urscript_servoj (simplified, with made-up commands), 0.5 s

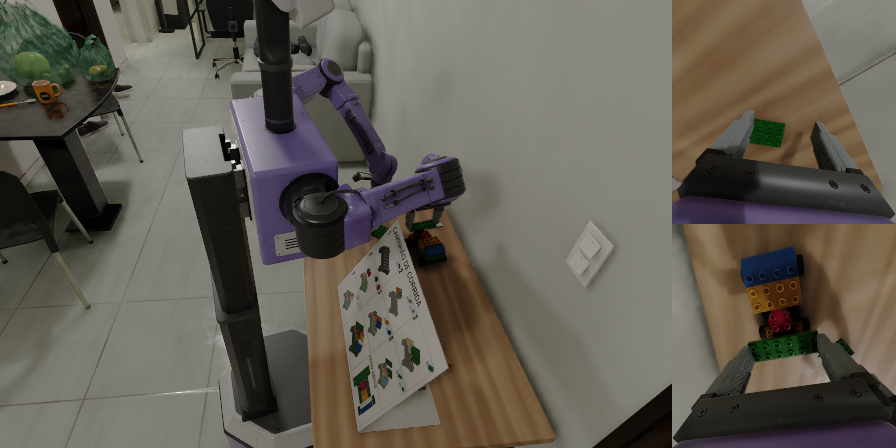R joints 94 -8 53 62 -47 -70 -8, 515 71 96, 0 0 -100, -100 0 0, 88. L joints 95 45 47 112 -86 -61 30, 412 202 45, 0 0 -100, 83 56 0, 80. Torso joints 805. Base. Camera -88 -759 934, 25 71 -66, 95 -31 3
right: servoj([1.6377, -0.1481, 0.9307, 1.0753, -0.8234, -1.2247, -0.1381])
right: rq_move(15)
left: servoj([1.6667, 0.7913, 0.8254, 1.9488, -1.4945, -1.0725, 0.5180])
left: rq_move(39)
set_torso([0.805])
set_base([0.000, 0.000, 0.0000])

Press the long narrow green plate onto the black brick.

right: servoj([1.6168, -0.1475, 0.9159, 1.0723, -0.8417, -1.1998, -0.1536])
right: rq_move(52)
set_base([0.000, 0.000, 0.0006])
